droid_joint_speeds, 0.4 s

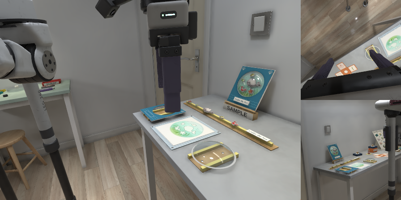R joints 91 103 -70 113 -70 102 -153, 593 -222 273, 0 0 -100, 0 100 0, 110. Torso joints 655. Base. Camera 565 -495 357, 0 94 -34, 100 -3 -8

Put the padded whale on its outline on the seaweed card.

[-0.05, 0.01, -0.02, 0.01, 0.00, -0.03, 0.12, 0.36, 0.000, 0.000, 0.000, 0.000]
